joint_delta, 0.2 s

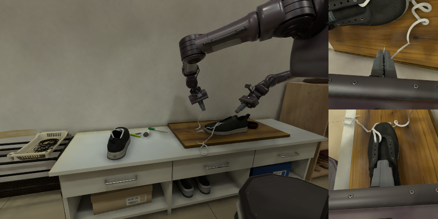R joints 67 39 -99 87 -30 19 -133, 487 2 556, 0 77 -64, 100 0 0, 0. L joints 65 49 -82 75 -56 13 97, 564 203 562, 12 -51 -85, 31 83 -46, 1. Torso joints 470. Base. Camera -331 704 808, 94 -25 -25, -25 -97 2

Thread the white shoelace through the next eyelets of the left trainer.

L441508549571526455659502 B500500500
